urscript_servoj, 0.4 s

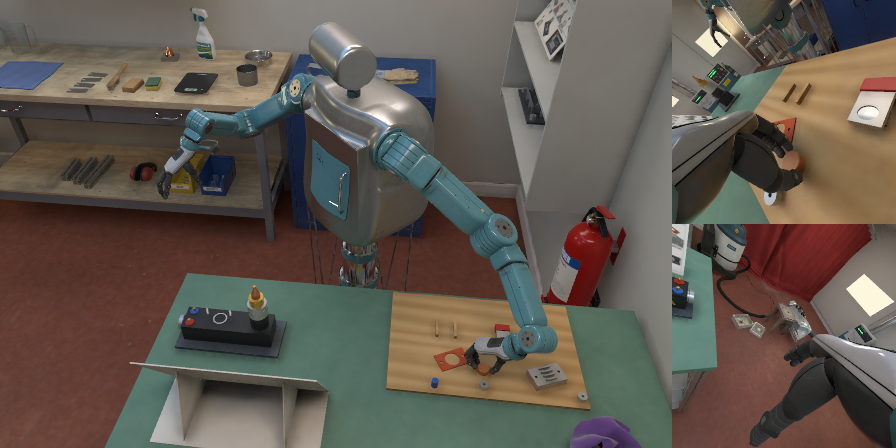R joints 29 47 -16 118 40 -90 31, 472 -315 249, 0 0 -100, 100 0 0, 96, tips 15 -12 123, 21 106 124, 4 106 125. L joints -39 48 48 51 94 -95 -134, 40 621 34, 0 0 -100, -42 91 0, 30, tips 15 -25 125, 23 -69 126, 6 -70 125. Torso joints 448. Base. Camera 866 1157 1283, -43 -64 -64, -83 56 -1
servoj([0.5080, 0.8191, -0.2721, 2.0662, 0.7003, -1.5689, 0.5329]) # right
rq_move(0) # right
set_thumb([0.015, -0.012, 0.123]) # right
set_index([0.021, 0.106, 0.124]) # right
set_middle([0.004, 0.106, 0.125]) # right
servoj([-0.6779, 0.8296, 0.8360, 0.8946, 1.6340, -1.6640, -2.3388]) # left
rq_move(176) # left
set_thumb([0.015, -0.025, 0.125]) # left
set_index([0.023, -0.069, 0.126]) # left
set_middle([0.006, -0.070, 0.125]) # left
set_torso([0.448])
set_base([0.000, 0.000, 0.0000])

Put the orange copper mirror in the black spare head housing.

servoj([0.5082, 0.8190, -0.2724, 2.0670, 0.7000, -1.5697, 0.5335]) # right
servoj([-0.6690, 0.8300, 0.8281, 0.8832, 1.6307, -1.6605, -2.3470]) # left
rq_move(223) # left
set_thumb([0.015, -0.031, 0.124]) # left
set_index([0.024, -0.064, 0.125]) # left
set_middle([0.006, -0.066, 0.125]) # left
set_base([0.000, 0.000, -0.0002])
